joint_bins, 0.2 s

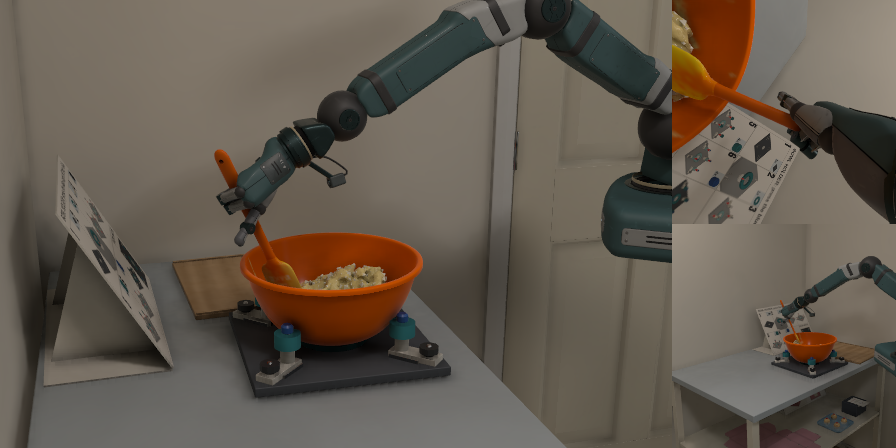R joints -40 47 74 -1 -81, 686 479 249, 87 -5 -49, -5 98 -19, 0, tips 65 96 80, 23 47 56, 6 45 54. Torso joints 712. Base. Camera 29 1611 606, 36 -89 -28, -93 -38 0

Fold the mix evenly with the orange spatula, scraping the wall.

116 120 145 115 116 0 128 128 128 128 128 128 128 128 128 128 128 128 128
